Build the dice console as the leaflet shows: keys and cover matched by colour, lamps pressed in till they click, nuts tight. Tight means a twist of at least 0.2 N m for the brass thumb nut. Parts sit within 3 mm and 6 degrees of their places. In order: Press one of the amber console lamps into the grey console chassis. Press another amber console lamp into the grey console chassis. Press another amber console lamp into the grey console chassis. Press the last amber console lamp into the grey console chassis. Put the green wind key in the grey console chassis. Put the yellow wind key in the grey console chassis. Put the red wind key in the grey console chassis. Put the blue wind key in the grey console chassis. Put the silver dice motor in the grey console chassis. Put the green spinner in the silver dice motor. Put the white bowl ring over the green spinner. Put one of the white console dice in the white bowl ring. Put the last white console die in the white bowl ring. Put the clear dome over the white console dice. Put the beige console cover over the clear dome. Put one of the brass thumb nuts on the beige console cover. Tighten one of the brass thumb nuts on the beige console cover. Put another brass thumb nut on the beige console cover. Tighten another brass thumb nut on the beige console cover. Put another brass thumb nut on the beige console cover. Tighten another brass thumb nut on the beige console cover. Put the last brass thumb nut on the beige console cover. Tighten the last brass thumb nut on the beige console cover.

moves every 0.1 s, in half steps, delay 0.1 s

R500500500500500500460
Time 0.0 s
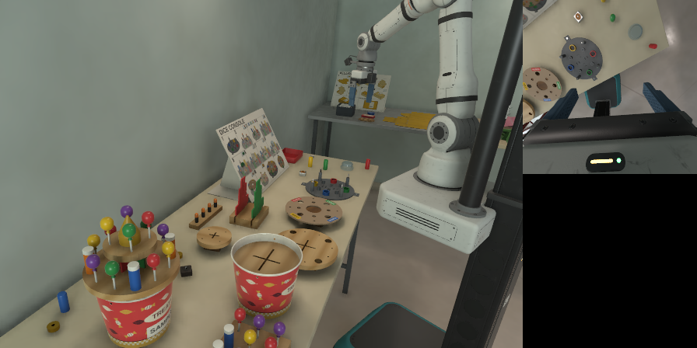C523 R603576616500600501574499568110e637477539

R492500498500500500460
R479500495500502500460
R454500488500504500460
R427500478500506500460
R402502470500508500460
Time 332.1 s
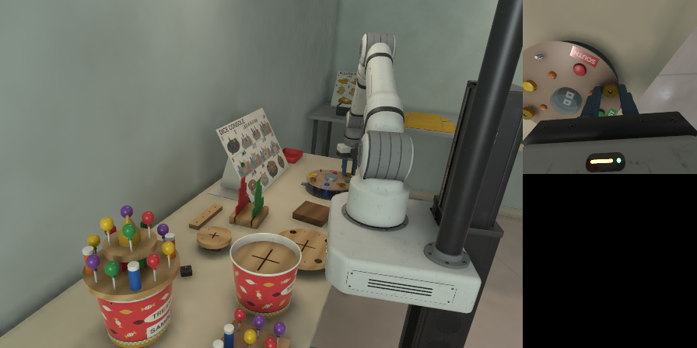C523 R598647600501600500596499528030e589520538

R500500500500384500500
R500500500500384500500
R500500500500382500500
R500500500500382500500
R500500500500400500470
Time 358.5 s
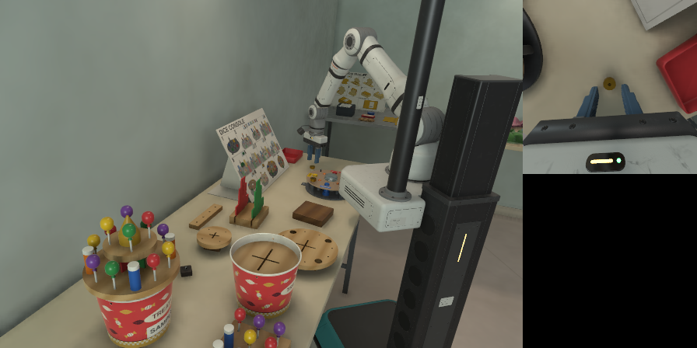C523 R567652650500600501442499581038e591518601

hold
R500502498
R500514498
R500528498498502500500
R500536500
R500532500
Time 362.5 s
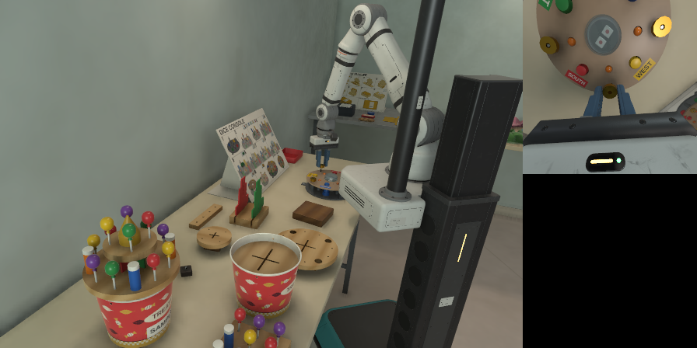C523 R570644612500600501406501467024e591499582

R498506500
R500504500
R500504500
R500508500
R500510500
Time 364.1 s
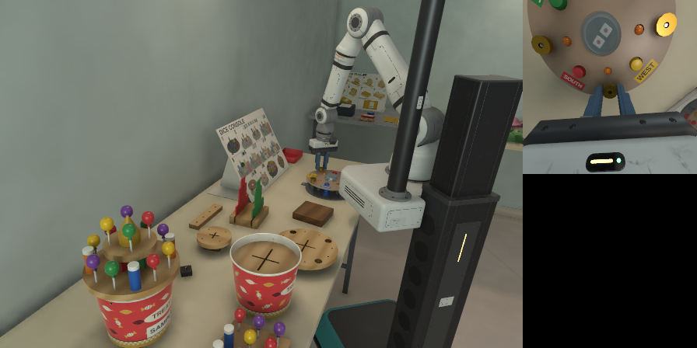C523 R570647612501600500406501467024e589502584

R498500500500618502500
R498500500500620502500
R498500500500622500500
R498500500500622500500
R500500500502620500500
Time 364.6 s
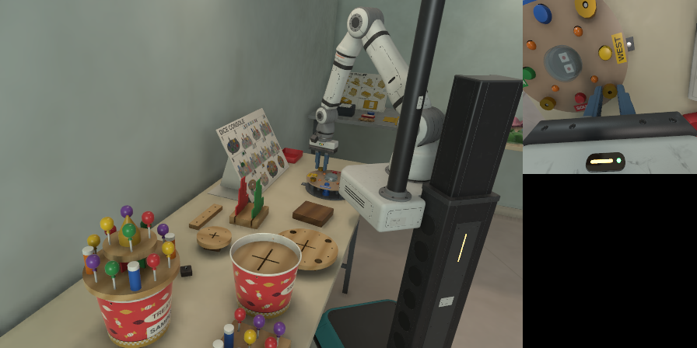C523 R570647612500600500421500562024e589502584

R500500500502620500500
R500500500500620500500
R500500500500622500500
R500500500502622500500
R500500500502620500500
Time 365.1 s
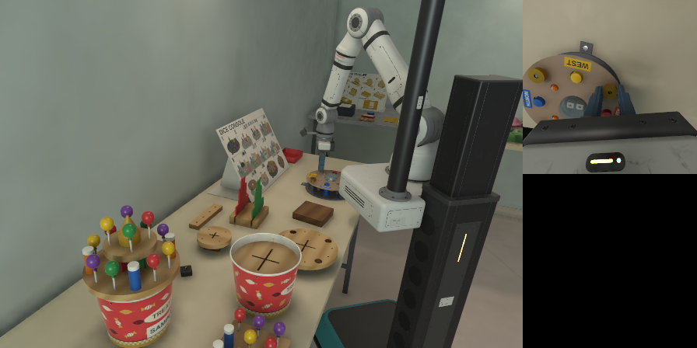C523 R570647612500600500519499598024e589502584

R500500500500620500500
R500500500500620500500
R500500500500620498500
R500500500500620498500
R500500500500622500500
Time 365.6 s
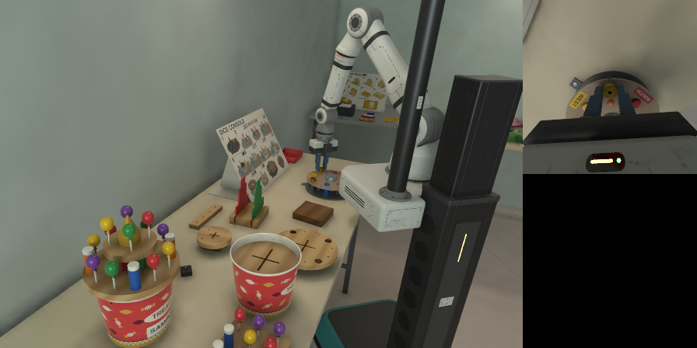C523 R570647612500600500596499528024e589502584

R500500500500622500500
R500500500500620498500
R500500500500620498500
R500500500500620500500
R500500500500622500500
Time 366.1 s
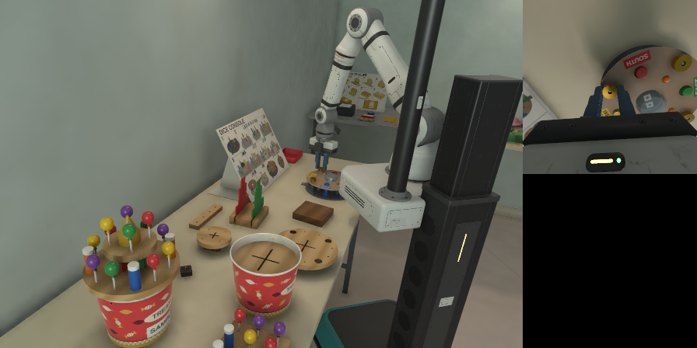C523 R570647612501600500568499427024e589502584

R500500500500622498500
R500500500500620498500
R500500500500620500500
R498500500500614500500
R498500500500572500500
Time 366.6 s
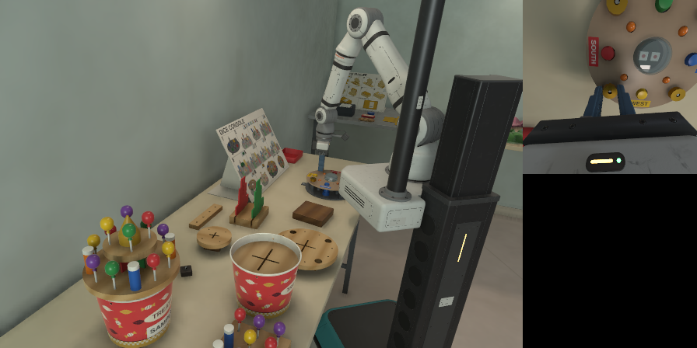C523 R570647612500600499466499406024e589502584

R498500500500526500500
hold
R500500500500500500500
hold
hold
R500500500500500500510
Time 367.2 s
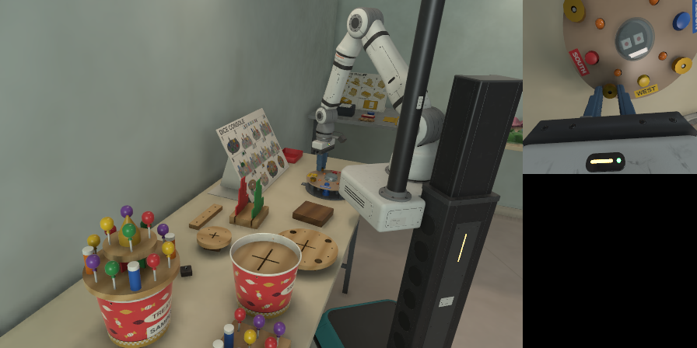C523 R570647612500600499437499422024e589502584

R500500500500500500506
hold
hold
R500500500500492500500
R500500500500452500500
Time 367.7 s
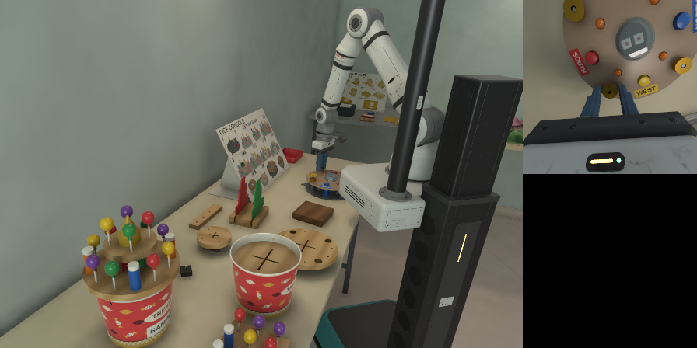C523 R570647612500600499438499422030e589502585

R500500500500410500500
R500500500500390500500
R500500500500386500500
R500500500500384502500
R500500500500384502500
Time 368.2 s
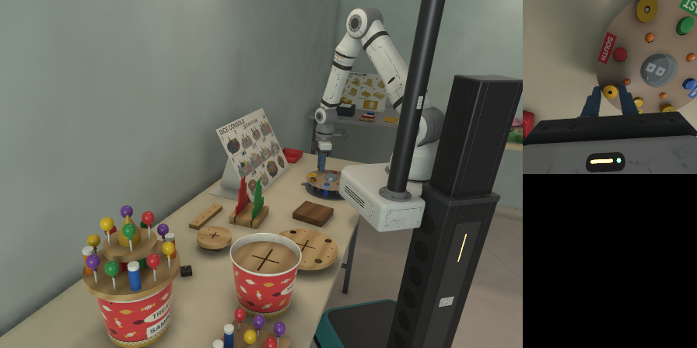C523 R570647612501600500518499402030e589502584

R500500500500384500500
R500498498500384500500
R500498498500384500500
R500500500500384500500
R500500500500384500500
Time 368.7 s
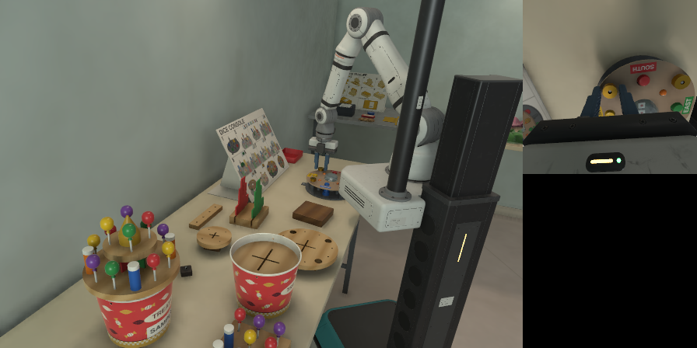C523 R570647612501600501594499467030e589502584

R500500500498384500500
R502500500498386500500
R500500500500386500500
R500500500500384500500
R500498500500384500500
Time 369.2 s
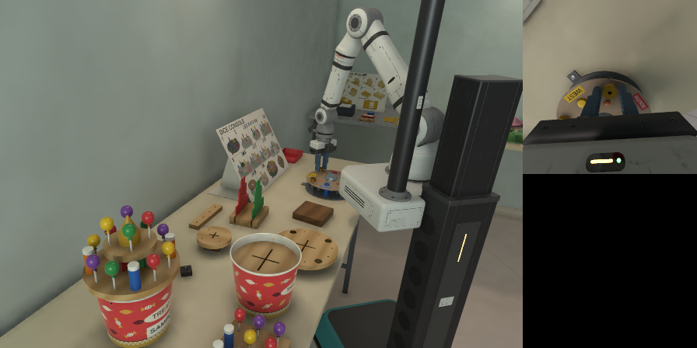C523 R570647612501600501575499566030e589502584

R500500500500384502500
R500500500500384502500
R500500500500384500500
R500500500500384500500
R500500500500384500500
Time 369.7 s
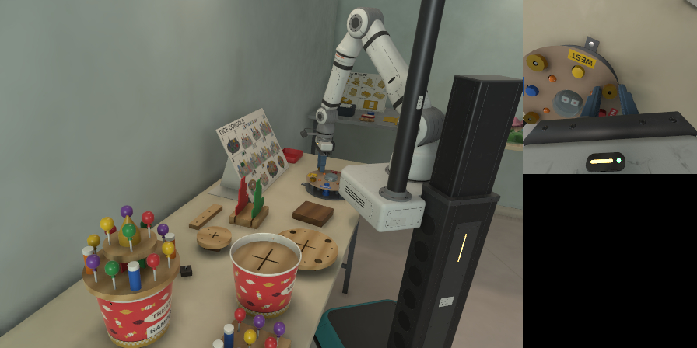C523 R570647612499600501479499598030e589502584

R500500500500384500500
R500498500500384500500
R500498500500384500500
R500500500500384500500
R500500498500392500470
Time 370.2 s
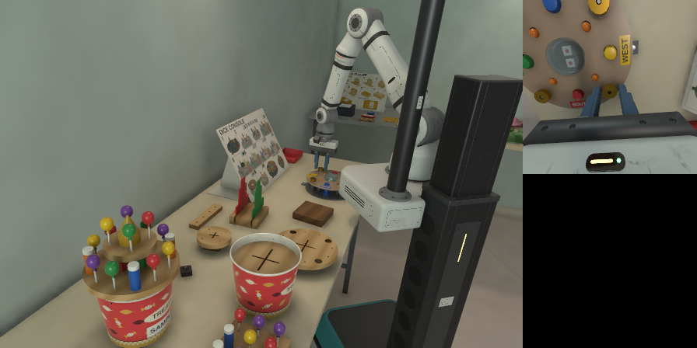C523 R570647612500600500405500530030e589502584

R500500498500432500500
R500500500500474500500
hold
R498500500500508502500
R498500500500548500500
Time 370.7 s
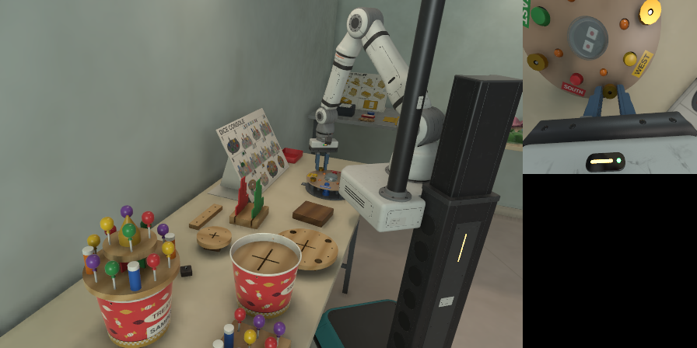C523 R570647612500600500401500489024e589502584

R498500500500590500500
R500500500500612500500
R500500500500618500500
R500500500502618500500
R500500500500618500500
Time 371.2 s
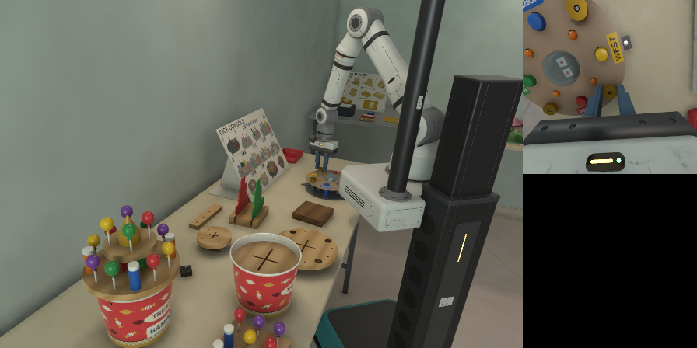C523 R570647612499600500427500568024e589502584

R500500500500618500500
R500500500500618500500
R500500500500616498500
R500500500500616498500
R500500500500618500500
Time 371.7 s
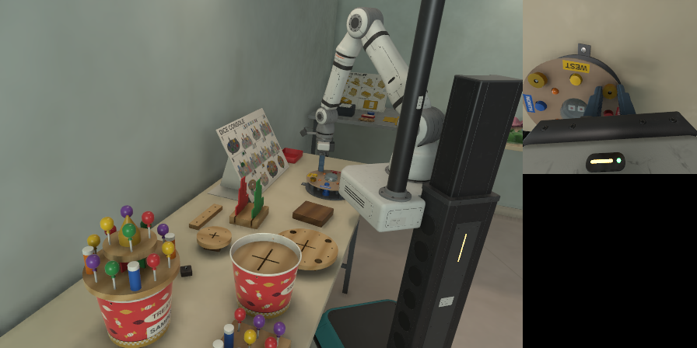C523 R570647612500600501524499597024e589502584

R500500500502618500500
R500500500500618500500
R500500500500616500500
R500500500500616500500
R500500500500618500500
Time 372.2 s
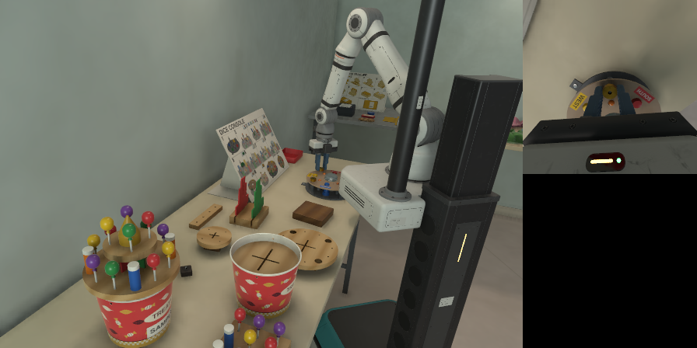C523 R570648612500600500597499525024e589502584

R500500500500618498500
R500500500500616498500
R500500500500616498500
R500500500500618500500
R498500500500618500500
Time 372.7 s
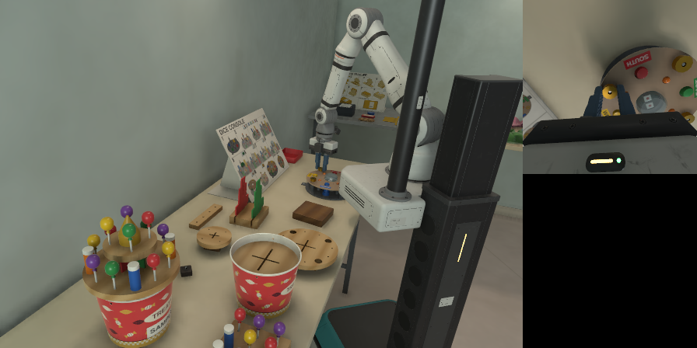C523 R570648612501600500569499427024e589502584

R498500500500618498500
R498500500500616498500
R498500500500616500500
R498500500502618500500
R498500500502610500500
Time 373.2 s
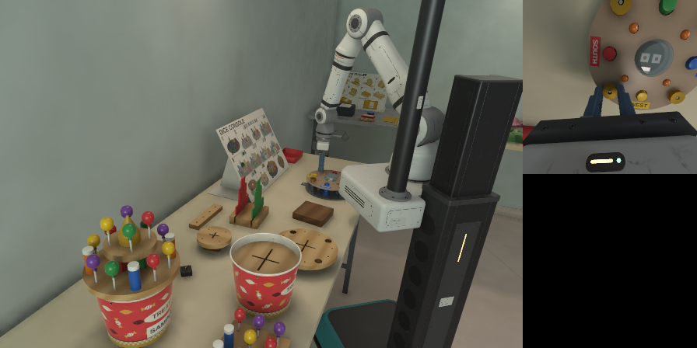C523 R570648612501600499469499405024e589503585

R498500500500570500500
hold
R498500500500504500500
hold
hold
R498500500500500500510
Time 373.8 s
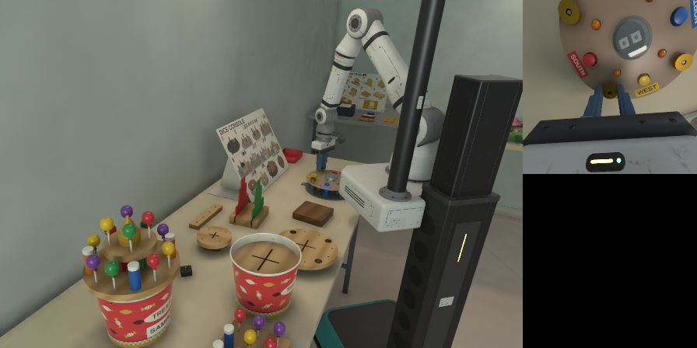C523 R570648612500600499433500426024e589503585

R498500500500498500506
hold
hold
R502500500500492500500
R502500500500454500500
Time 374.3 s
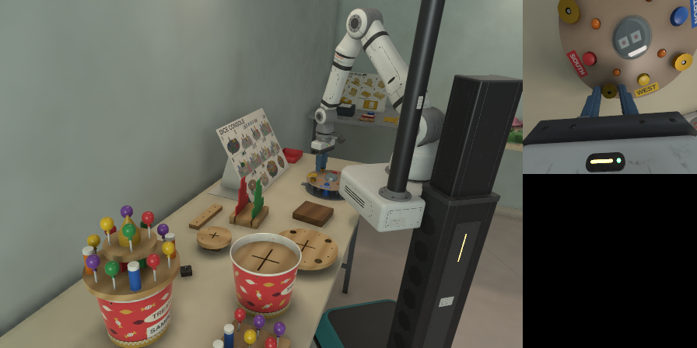C523 R570648612500600499434500425030e589503585

R500500500500412502500
R500500500500388502500
R500498500500384500500
R500498500500384500500
R500500500500384500500
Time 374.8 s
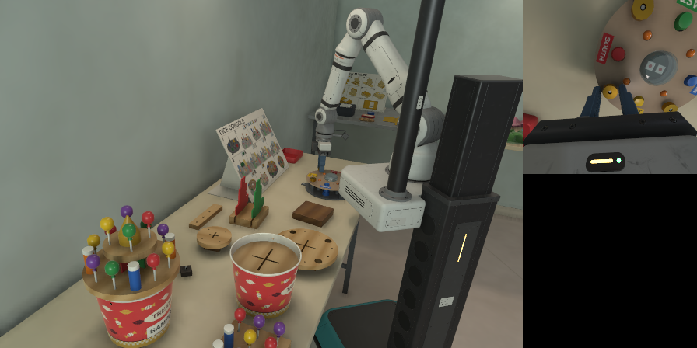C523 R570648612501600500513500401030e589503585

R502500500500384500500
R500500500500384500500
R500500500498384500500
R500500500498384500500
R500500500500386502500
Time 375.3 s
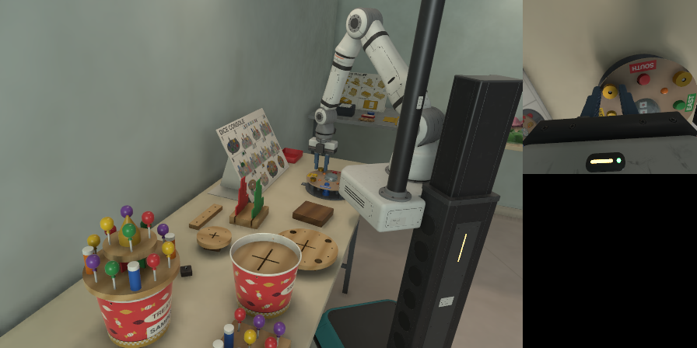C523 R570648612501600500593499463030e588503584

R500500500500386502500
R500500500500384500500
R500500500500384500500
R500498498500384500500
R500498500500384500500
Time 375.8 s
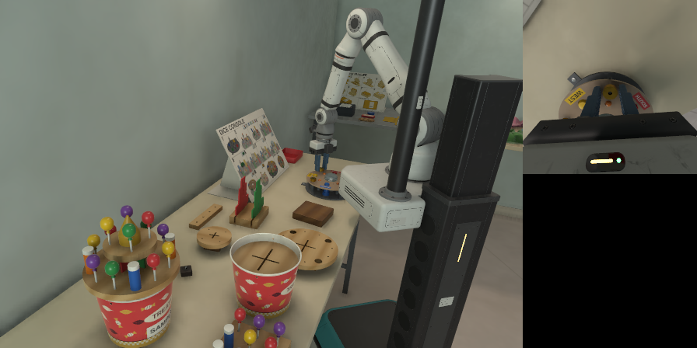C523 R570648612500600501579500562030e589502584

R500500500500384500500
R500500500500384500500
R500500500500384500500
R500500500500384500500
R500500500500384500500
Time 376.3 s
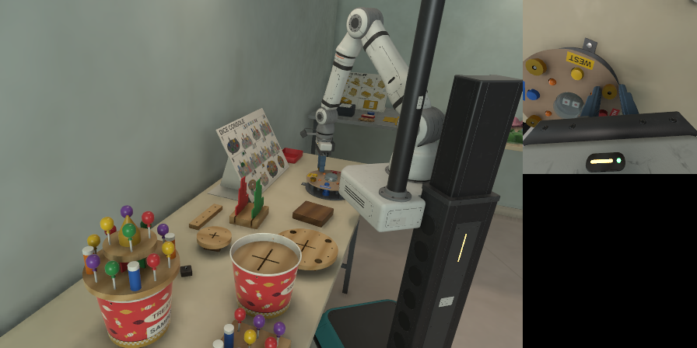C523 R570648612500600501484499599030e589502584

R500500498500384500500
R500498498500384500500
R500500500500384500500
R500500500500384500500
R500500500500392500470
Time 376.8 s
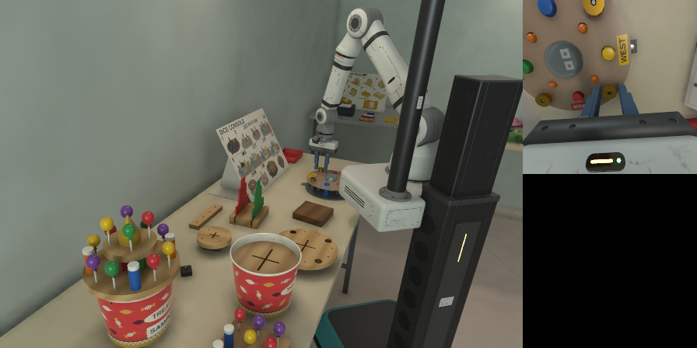C523 R570648612500600500406500535030e589502584

R500498500500432500500
R500498500500474500500
hold
R500500500500508500500
R500500500500548500500
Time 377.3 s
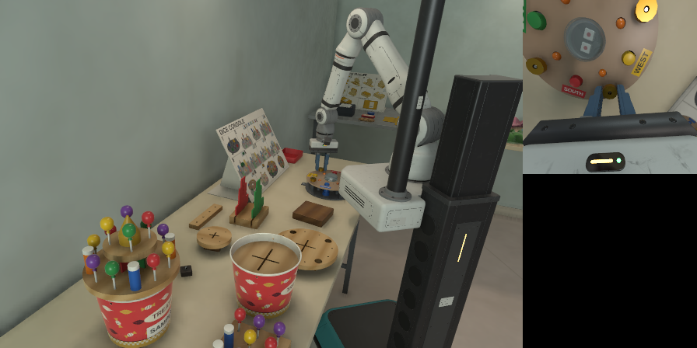C523 R570648612500600500400500495024e589502585

R500500500500590500500
R500500500500610500500
R500500502500614500500
R500498502500616500500
R500498500500616500500
